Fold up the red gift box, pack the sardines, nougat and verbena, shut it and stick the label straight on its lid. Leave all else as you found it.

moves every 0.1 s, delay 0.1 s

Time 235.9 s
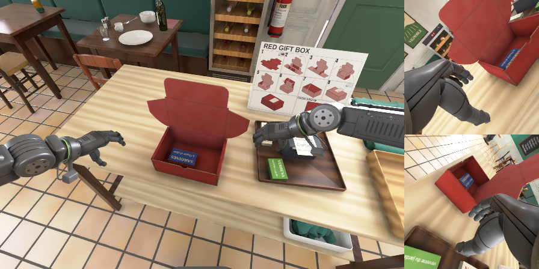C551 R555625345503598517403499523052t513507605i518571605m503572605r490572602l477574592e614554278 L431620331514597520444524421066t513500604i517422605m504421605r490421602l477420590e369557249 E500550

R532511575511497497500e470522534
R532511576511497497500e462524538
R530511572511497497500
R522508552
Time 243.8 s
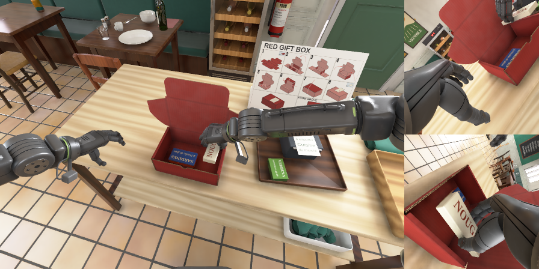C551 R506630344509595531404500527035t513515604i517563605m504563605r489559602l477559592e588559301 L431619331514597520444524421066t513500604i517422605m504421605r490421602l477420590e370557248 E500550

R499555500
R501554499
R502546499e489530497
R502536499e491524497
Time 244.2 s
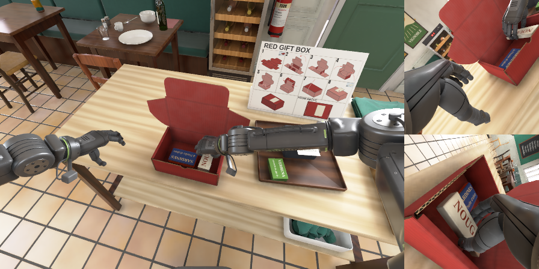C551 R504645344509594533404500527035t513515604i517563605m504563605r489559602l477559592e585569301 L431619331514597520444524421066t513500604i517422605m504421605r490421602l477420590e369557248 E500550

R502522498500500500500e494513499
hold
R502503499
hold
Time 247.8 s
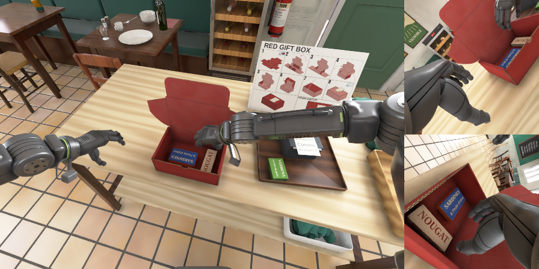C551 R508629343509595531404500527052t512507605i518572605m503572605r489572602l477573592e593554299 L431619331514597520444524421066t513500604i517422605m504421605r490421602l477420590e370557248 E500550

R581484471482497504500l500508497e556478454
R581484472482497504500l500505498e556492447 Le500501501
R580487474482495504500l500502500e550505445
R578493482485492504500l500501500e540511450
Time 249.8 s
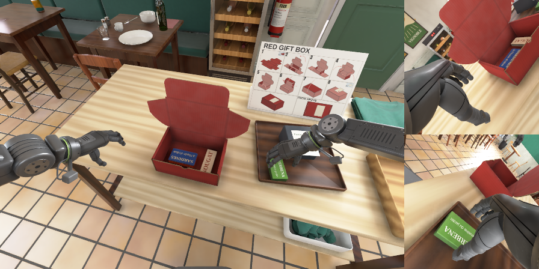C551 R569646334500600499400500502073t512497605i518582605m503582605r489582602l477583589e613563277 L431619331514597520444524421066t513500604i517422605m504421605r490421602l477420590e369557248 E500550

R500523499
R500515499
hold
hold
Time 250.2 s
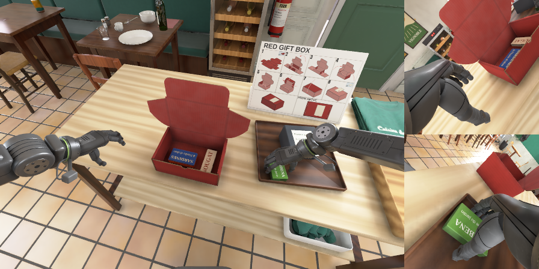C551 R569654334500600500400500501073t512497605i518582605m503582605r489582602l477583589e611567279 L431619331514597520444524421066t513500604i517422605m504421605r490421602l477420590e369557248 E500550

hold
Rt500502500i500497500m500497500r500498500
Rt500504500i500495500m500495500r500496500l500498501
Rr500496500
Rt500503500i500495500m500495500r500496500l500497501
Rt500503500i500495500m500495500r500495500l500496502
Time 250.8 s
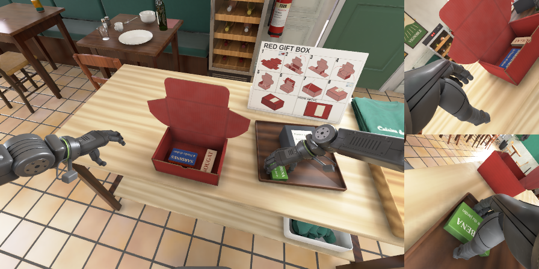C551 R569655334500600500400500502066t512500605i518578605m503579605r489579602l477581589e611568279 L431619331514597520444524421066t513500604i517422605m504421605r490421602l477420590e369557248 E500550

Rt500503500i500495500m500495500
Rt500503500i500495500m500495500r500495500l500495502
Rt500503500i500495500m500495500r500495500l500493501
Rt500503500i500495500m500495500r500495500l500496501
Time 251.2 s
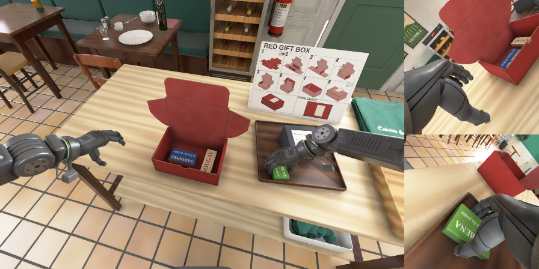C551 R569654334500600500400500502057t512503605i518572605m503574605r489574602l477577591e611568279 L431619331514597520444524421066t513500604i517422605m504421605r490421602l477420590e369557248 E500550

Rt500503500i500495500m500495500r500495500l500496500
Rt500498500i500501500m500495500r500495500l500496500
Ri500501500m500495500r500495500
Rm500495500r500501500l500496500
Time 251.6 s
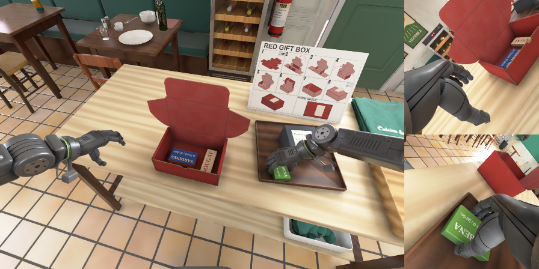C551 R569654334500600500400500502054t513503605i518569605m503569605r489568602l477569592e611568279 L431619331514597520444524421066t513500604i517422605m504421605r490421602l477420590e369557248 E500550

Rt500506500i500497500m500501500r500500499l500497500
Rt500514500i500493500m500501500r500498500
Rt501521499i500490499m500499500
R500498499m500496499
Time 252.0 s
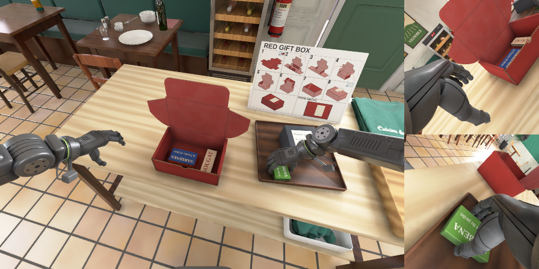C551 R569654334500600500400500502052t513504605i518568605m503568605r489568602l477567592e611568279 L431619331514597520444524421066t513500604i517422605m504421605r490421602l477420590e369557248 E500550

R500489499t500519499i499490499m500494499
R500477499t499518498m501493499r501497499
R500461500m501494499
R500450499i500490499e511475492
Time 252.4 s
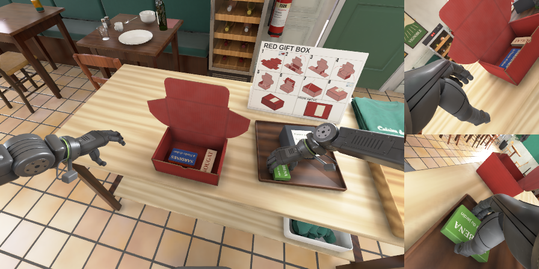C551 R569652334500600500400500502050t514505605i517568605m503568605r489567602l477567592e612566278 L431619331514597520444524421066t513500604i517422605m504421605r490421602l477420590e369557248 E500550

R500443499e511472491
R500444499
R500459499
R500477499
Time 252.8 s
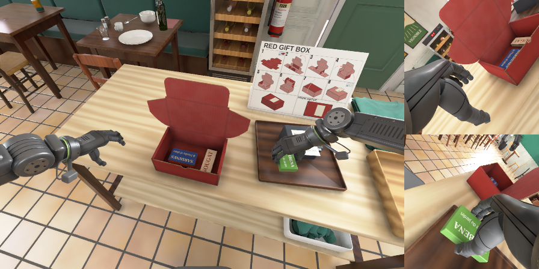C551 R569635334500600501400500502050t513505605i518567605m504567605r490567602l477567592e616558275 L431619331514597520444524421066t513500604i517422605m504421605r490421602l477420590e369557248 E500550

R500491499
hold
hold
hold
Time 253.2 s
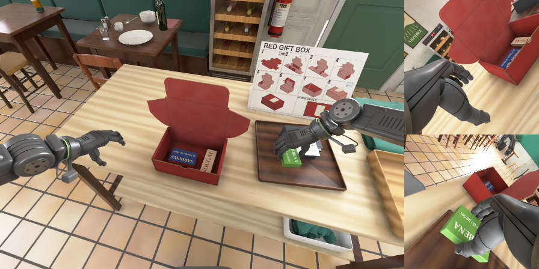C551 R569630334500600500400500502050t513505605i518567605m504567605r490567602l477567592e616556273 L431619331514597520444524421066t513500604i517422605m504421605r490421602l477420590e369557248 E500550

R476490491500506500500t498519498m500495499l501499500
R451482484500512500500
R430477483500515500500e497484508
R421479488500514501500
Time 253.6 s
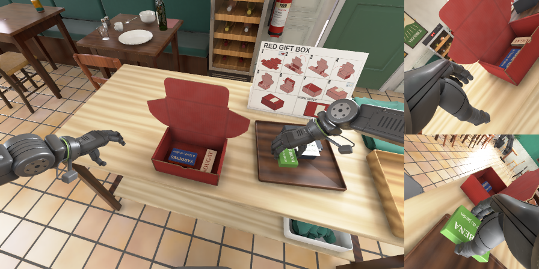C551 R563628332500600500400500507050t513505605i518567605m503567605r490567602l478567592e617554272 L431619331514597520444524421066t513500604i517422605m504421605r490421602l477420590e369557248 E500550

R417486499500511501500
R416493509500507501500e459488551
R415498518500505501500e449489556
R415501521500503501500e440492556
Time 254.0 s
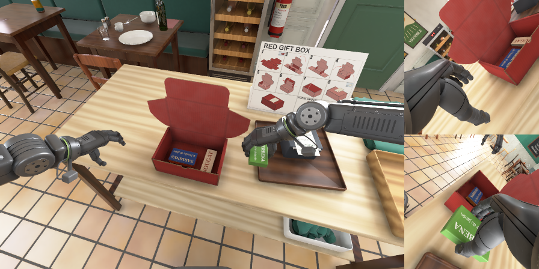C551 R538622332501600500402501520050t513505604i518567605m503567605r490567602l478567592e610550283 L431619332514597520444524421066t513500604i517422605m504421605r490421602l477420590e369557249 E500550

R415502523501503501500e432495553
R415502522501503501500e430499546
R415502522501503501500e425500540
R417503522501503501500
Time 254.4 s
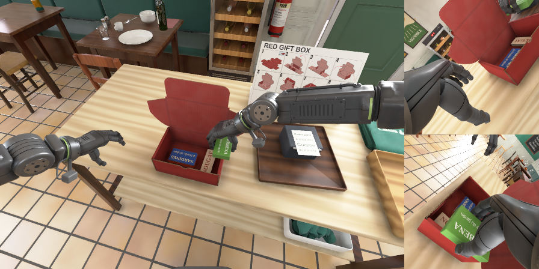C551 R511623339501600499403501524050t512505604i518567605m503567605r490567602l478567592e591547300 L431619331514597520444524421066t513500604i517422605m504421605r490421602l477420590e369557248 E500550

R427511519
R441520515501502501500
R462533510
R480544505e470533504
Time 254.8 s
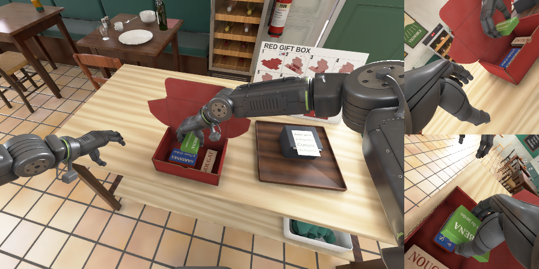C551 R487626346500600499403501526050t512505604i518567605m503567605r490567602l478567592e569551309 L431619331514597520444524421066t513500604i517422605m504421605r490421602l477420590e370557248 E500550

R493550502
R498549500
R500543499
R501533499
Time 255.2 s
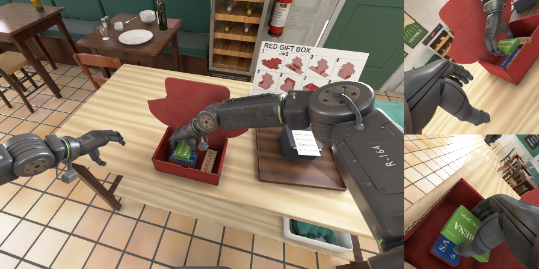C551 R482641348500600499404500527050t512505604i518567605m503567605r490567602l478567592e561561310 L431619331514597520444524421066t513500604i517422605m504421605r490421602l477420590e370557248 E500550

R501521499
hold
R501503499
hold
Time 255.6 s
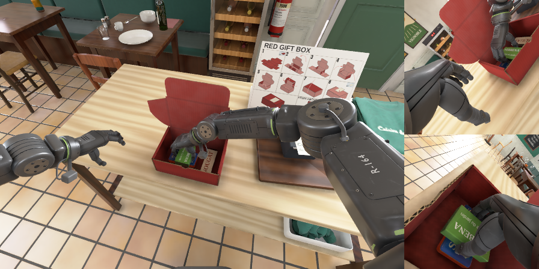C551 R482650348500600499404500527050t512505604i518567605m503567605r490567602l478567592e559568309 L431619331514597520444524421066t513500604i517422605m504421605r490421602l477420590e370557248 E500550

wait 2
Rt500514499i500493499m500496499r499498500l500499500
Rt500505500i500498500m500499500r500499500l500499500
Rt500499500i500501500m500501500r500501500l500501500
Rt500499500i500502500m500502500r501502500l500502500
Rt500499500i500502500m500502500r500503500l500503500
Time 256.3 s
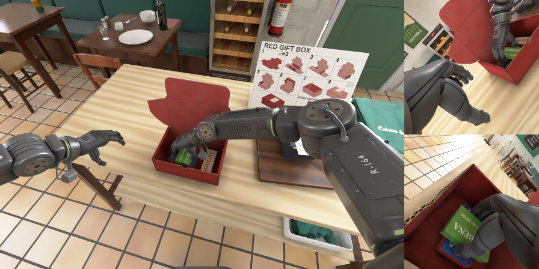C551 R482650348499600500404500527053t513503604i518568605m503568605r490568602l478567592e559569309 L431619331514597520444524421066t513500604i517422605m504421605r490421602l477420590e370557248 E500550

Rt500498500i500503500m500503500r500503500l500503500
Rt500495500i500508500m500508500r500507500l500507500
Ri500511500m500510500r500508500l500507499
Rt500499500i500510499m500510500
Rt500503500i500504499m500507500l500503499
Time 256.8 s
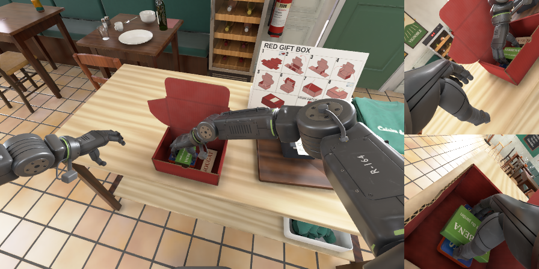C551 R482650348500600500404500527067t513498604i518579605m503577605r490577602l478575592e559569309 L431619331514597520444524421066t513500604i517422605m504421605r490421602l477420590e370557248 E500550

R501497499i500499500m500505500
R501484499
R501468499m500499500l499502499
R500450499i500499500m500496500e507459505
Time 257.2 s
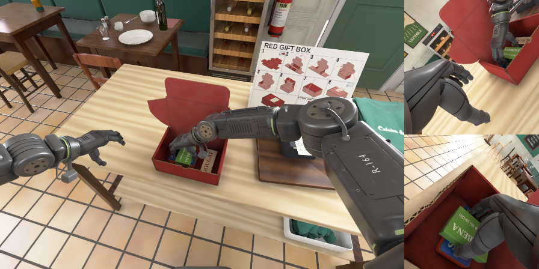C551 R482647348500600500404500527066t513501604i518578605m503582605r490578602l477578591e560568309 L431619331514597520444524421066t513500604i517422605m504421605r490421602l477420590e370557248 E500550

R501442498e509456504
R501453498e507465502
R501472498500500500500e506484500
hold
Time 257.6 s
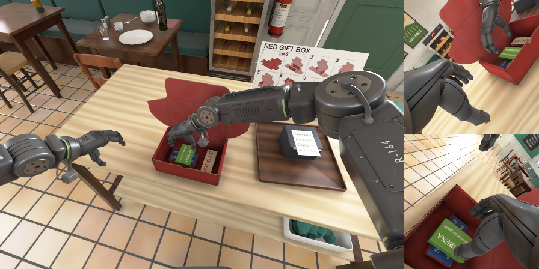C551 R482632348500600500404500527064t513501604i518577605m503578605r490578602l477576591e562555310 L431619331514597520444524421066t513500604i517422605m504421605r490421602l477420590e370557248 E500550

hold
hold
hold
Lt504498501i501497499
Lt527482500i501488497m499492500r500497500
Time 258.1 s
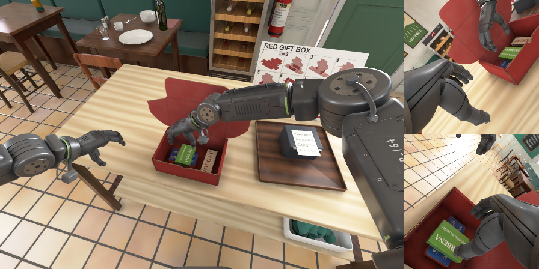C551 R482630348500600500404500527064t513501604i518577605m503578605r490578602l477576591e563554310 L431619331514597520444524421066t513500604i517422605m504421605r490421602l477420590e370557248 E500550

Lt545460489i503471488m500477498r499486498l498496498
Lt544440473i504467482m500459487r498476494l494487492
Lt516432461i504474483m500463485r497468486l491481486
Lt491445465i502486489m500476486r497472483l492481485
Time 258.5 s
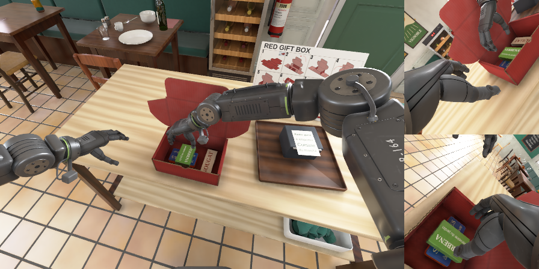C551 R482630348500600500404500527064t513501604i518577605m503578605r490578602l477576591e563554310 L431619331514597520444524421057t556467597i520396596m503399604r489408601l475417589e370557248 E500550

Li501492493m500491492l495488489
Lt488488492i500495495m500494493l497494493
Lt494497499r499496496
Rt504502501i500503500 Lm500497498l499496495
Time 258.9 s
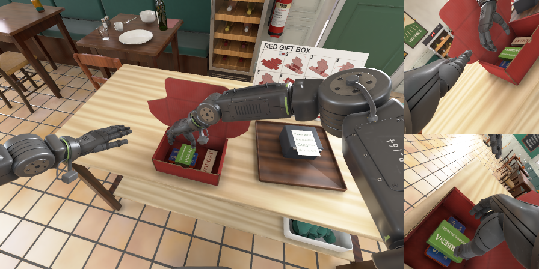C551 R482630348500600500404500527064t513501604i518577605m503578605r490578602l477576591e563554310 L431619331514597520444524421024t548413562i522380582m503374588r486380584l468400576e370557248 E500550

Rt525515500i501510498m500508501r500503500l499504499 Lm500499500
Rt544538490i502527490m500525498r499511499l498505498 Lm500499500l499497496
Rt544558474i504535481m500537491r497529492l494516492
Rt519567462i504531480m501540482r496534486l491522484
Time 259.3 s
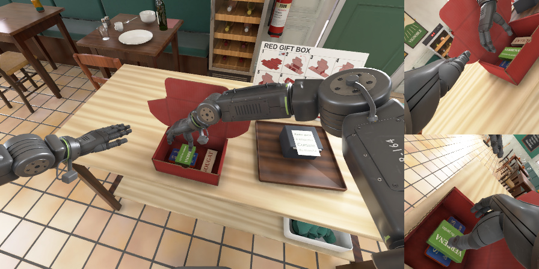C551 R482630348500600500404500527061t536513605i519588603m503587606r490581602l476578591e563554310 L431619331514597520444524421025t547413562i522380582m503371586r485378582l467399574e370557248 E500550

Rt494555465m501524486r497527486l492521483
Rt484534477i501508493m500512491l495514486
Rt488513491i500503496m500506495r499508493l497506493
Rt492504499m500504496r499506494
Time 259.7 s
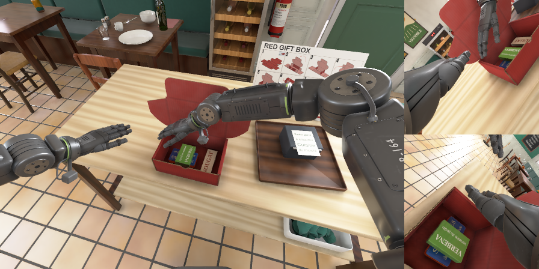C551 R482630348500600500404500527026t554583564i523619583m504624590r486616588l468600576e563554310 L431619331514597520444524421025t547413562i522380582m503371585r485378582l467399574e370557248 E500550

R514497494501503501500i500502498m500503497l499501498 L511491501500501500500
R538492484504509504500i500502497 L530478506
R560487473505514508500i500502497r500501499e561471483 L548465510501502500500
R572484465505516510500e588494468 L559458512501503499500
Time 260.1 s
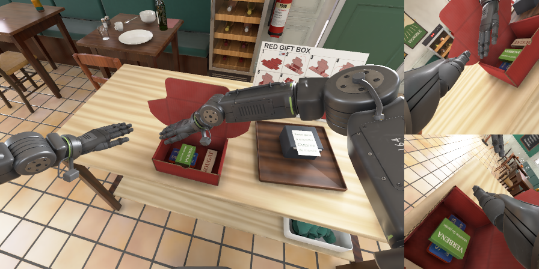C551 R488629346498600503405497532025t547587563i522620583m504629586r485621582l467601575e572547308 L436616332514597519443524421025t547413562i522380582m503371586r485378582l467399574e371558252 E500550

R575483462504516512500i500501499 L562455512502503499500
R577483462505518512500i500502498 L563453513502503499500e518504550
R579483463506519512500 L563452513502503499500
R579483463506519511500i500502498 L562453513501503499500
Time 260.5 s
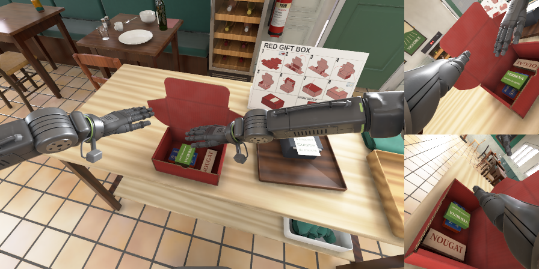C551 R511624334486599510414483549025t547587563i522620582m504629586r485622582l467601574e604555290 L455601337516597520441526424025t547413562i522380582m503371586r485378582l467398574e375560267 E500550

R577484465505520512500i501501498 L561455513501503499500
R568486470502520514500 L555459514501503500500
R556488477499520517500 L547466514
R539491487495521522500i500501499 L535475515500502501500l501500500
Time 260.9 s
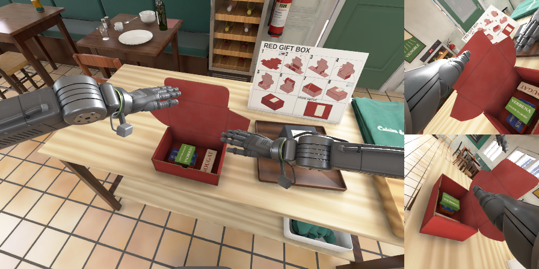C551 R532619325477595519428470563025t547587563i523620582m504629586r485622582l467601574e619559267 L472589341517597520439526426025t547413562i522380582m503371586r485378582l467398574e383559281 E500550

R525495495491521526500i500502498 L524484515499501501500l501500500
R510498502488521530500i500501498 L514492516498501502500l500500499
R501500507486521533500i500502498 L508496516497500502500l499500500
R495501509485521535500i500501499 L505500516497500502500
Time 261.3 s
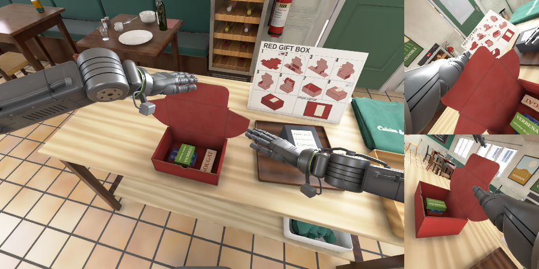C551 R541616323453586520459459581025t547587563i523621582m504629586r485622582l467602574e624563250 L482582347515597518437524426025t547413562i522380582m503371586r485378582l468400575e393557292 E500550

R493501510485521536500i499500500 L504501515497500502500
R493500510485522536500i500499501 L504501515498500502500
R493501510485522536500 L504500515497500503500
R493501510484523537500e481555477 L504500516497500503500
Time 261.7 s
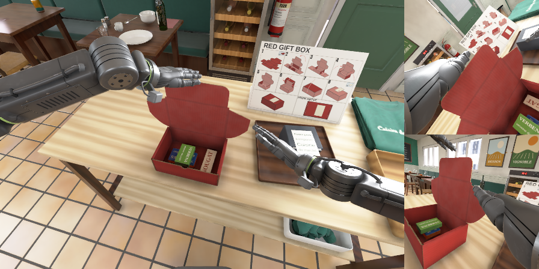C551 R538616325430568520490463592026t547587563i522621581m504629586r485622582l467602574e623573246 L484583351513598515436520426025t547413562i522380582m503371586r485378582l467399575e396557295 E500550

R493502510484523537500e476556477 L503500516497500503500l500500499
R492502510485523537500l500500499e471556477 L503501516498500502500
R491502509485522536500e465556477 L503501515498500502500
R490502508485521535500e461554477 L503501515498500502500l500498497
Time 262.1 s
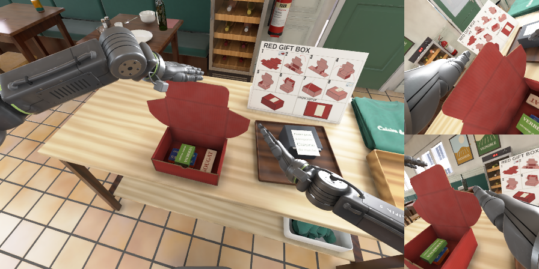C551 R535615329413539530525483595025t547587563i523621581m504629586r485622582l467602573e616590239 L485583356510599511436515425025t547413562i522380582m503371586r485378582l467400576e400556298 E500550

R490502507486519532500l500500499e460548480 L503505514497500502500e513496509
R492501505490515524500l500503497e467535486 L502515510498500502500
R495500503494510515500 L501522506
L500519502l499497496
